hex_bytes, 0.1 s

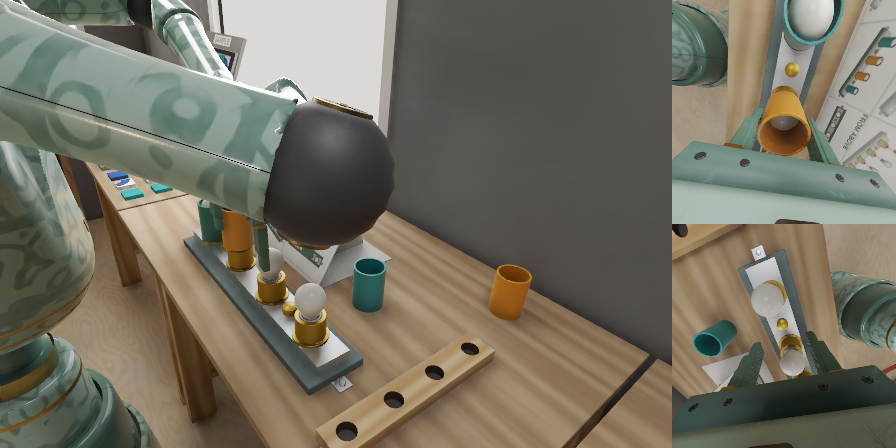R -66 346 539, 0 100 0, -86 0 -51, 60. L -173 365 692, 0 100 0, 80 0 60, 57. Base. Camera 1298, 1 48 88, 100 -2 0

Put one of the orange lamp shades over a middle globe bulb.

80080080080080080075280780586780080080087B800800800
